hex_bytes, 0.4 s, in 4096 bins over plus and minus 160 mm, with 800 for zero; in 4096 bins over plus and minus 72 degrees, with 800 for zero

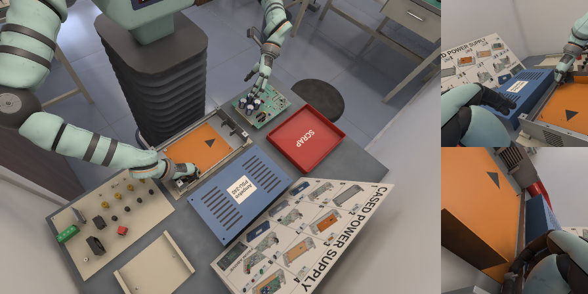R -41 728 262, 18 97 -18, 93 -11 36, 3, tips 15 26 90, 16 48 92, 5 36 57. L 149 578 552, -45 86 -24, -15 19 97, 80, tips 13 7 104, 18 -84 106, 3 -86 105. Base. Camera 731, 7 88 48, 100 -8 0

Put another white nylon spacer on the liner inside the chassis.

800800800800800800E977F98077FF7FA8357F9800800827800800800800800800034800800800800800800800800800800800800
